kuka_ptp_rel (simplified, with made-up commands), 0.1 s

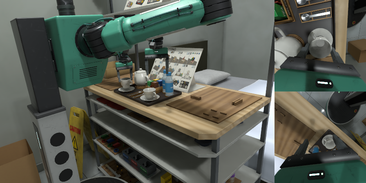R joints 111 56 -109 138 97 -80 32, 387 -216 203, 0 0 -100, -73 68 0, 88. L joints 67 47 -79 125 -106 94 -37, 451 172 93, 0 0 -100, -92 39 0, 75. Torso joints 692. Base. Camera -306 -942 427, 58 76 -30, 78 -63 -8

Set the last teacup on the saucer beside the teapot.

L: PTP_REL {A1 -0.39, A2 -0.06, A3 -0.40, A4 -0.27, A5 -0.58, A6 -0.49, A7 -1.41}
L: GRIP(65.2)
